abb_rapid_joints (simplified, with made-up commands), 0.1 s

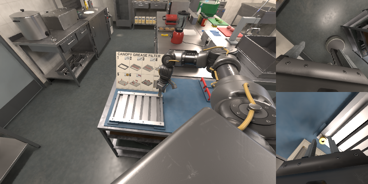R joints 73 65 -91 91 -75 -7 102, 458 -503 86, -1 0 -100, -25 97 0, 38. L joints -28 125 23 116 -67 23 136, 418 475 325, 0 0 -100, 0 -100 0, 110. Torso joints 905. Base. Head -35 48. Camera 115 -45 699, 55 -38 -74, -57 -82 0
T_ROB_R: MoveAbsJ [73.5,64.5,-90.5,91.4,-75.1,-7.4,101.7], v10, fine, tool0;
T_ROB_R: g_MoveTo 38.3;
T_ROB_L: MoveAbsJ [-28.2,124.7,23.1,115.9,-67.4,22.7,135.7], v10, fine, tool0;
T_ROB_L: g_MoveTo 110.0;
Set_torso [905.1];
Set_base [0.0,0.0,0.0];
Set_head [-35.0,48.0];

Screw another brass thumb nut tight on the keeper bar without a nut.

T_ROB_R: MoveAbsJ [73.4,67.8,-91.2,95.2,-74.5,-7.8,95.6], v200, fine, tool0;
T_ROB_L: MoveAbsJ [-28.3,124.7,23.1,115.9,-67.3,22.6,135.7], v10, fine, tool0;
Set_torso [905.9];
Set_base [0.0,-0.1,0.0];
